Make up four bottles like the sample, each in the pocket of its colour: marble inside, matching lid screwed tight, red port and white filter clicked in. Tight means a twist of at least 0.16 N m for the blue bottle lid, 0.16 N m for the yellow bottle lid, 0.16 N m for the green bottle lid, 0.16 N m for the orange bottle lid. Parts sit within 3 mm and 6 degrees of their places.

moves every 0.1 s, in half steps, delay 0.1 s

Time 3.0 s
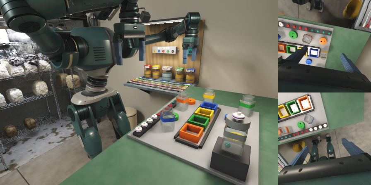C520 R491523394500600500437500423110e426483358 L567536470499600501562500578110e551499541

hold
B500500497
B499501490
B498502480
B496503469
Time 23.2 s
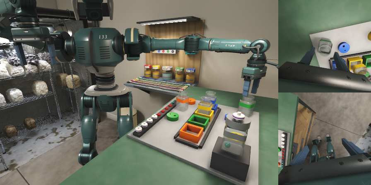C520 R400523399500600500400500505110e333483430 L627569425500600500413500451063e569512473

hold
L498518501
L496534500
L496532500
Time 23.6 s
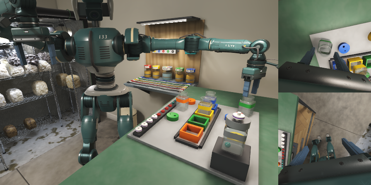C520 R400523399500600500400500505110e333483430 L626572425500600500413500451063e569512473

L498520501
L500510500
hold
hold
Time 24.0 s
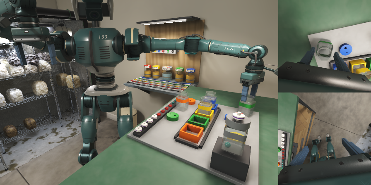C520 R400523399500600500400500505110e333483430 L626575425500600500413500451063e569512473

L500500500500500500477
hold
hold
hold
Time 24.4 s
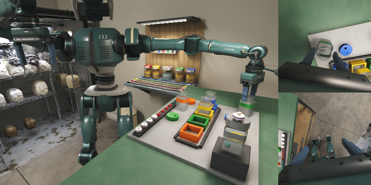C520 R400523399500600500400500505110e333483430 L626575425500600500413500451048e569512473

hold
hold
L500498500
L497484499500498500500
L493464498500496500500
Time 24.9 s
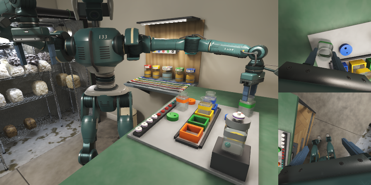C520 R401523399499600500400499505110e333483430 L626573424500600500413500450046e569512474

L475444491500492500500
L454430481500490500500
L431428473501488502500
L417432470501486502500
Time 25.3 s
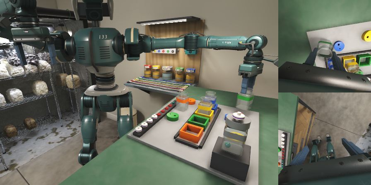C520 R400523399499600500400499505110e333483430 L617561421500600500417500444046e570508479

L410442467500486500500
L406446462500486500500
L403452461501486502500
L399458460499486503500
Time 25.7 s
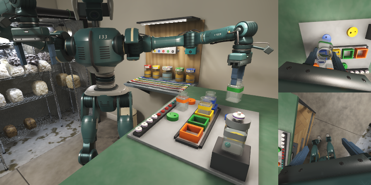C520 R400523399499600500400499505110e333483430 L595549413501600500424501435046e570507482

L396466459499488503500
L395472457501488502500
L395484457501486502500
L396498459501486502500
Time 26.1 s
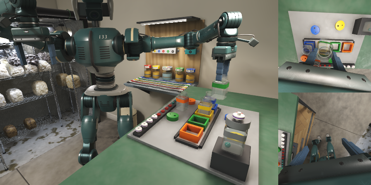C520 R400523399499600500400499505110e333483430 L576544405501600500429500429046e570508477

L407520466501486502500
L427542473501488502500
L457568483498488501500
L479580491498490501500
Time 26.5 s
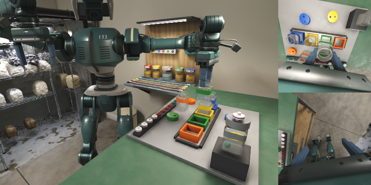C520 R400523399500600500400500505110e333483430 L560555399500600500437500422046e569511472

L496570500500492500500
L500550500500494500500
L502526499
hold
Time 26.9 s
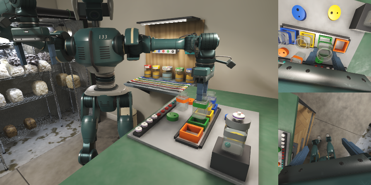C520 R400523399500600500400500505110e333483430 L560563399500600500440500420046e569511473

hold
L500498500
L500500500
L498506501
L498514501
